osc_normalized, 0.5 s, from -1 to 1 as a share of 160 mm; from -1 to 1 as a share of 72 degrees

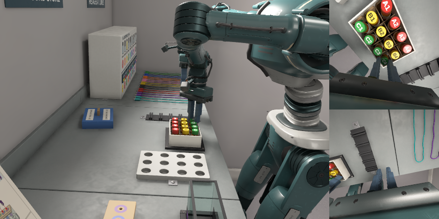R 344 -266 138, -1 0 -100, -1 -100 0, 13. L 310 -48 61, 0 0 -100, 71 -70 0, 20. Base. Camera 414 942 426, 0 -95 -32, -100 -2 5

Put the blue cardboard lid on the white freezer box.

[0.000, 0.000, 0.000, 0.000, 0.000, 0.000, 0.76, 0.002, 0.002, 0.051, 0.000, 0.000, 0.000, 0.37, 0.000, 0.000, 0.000]
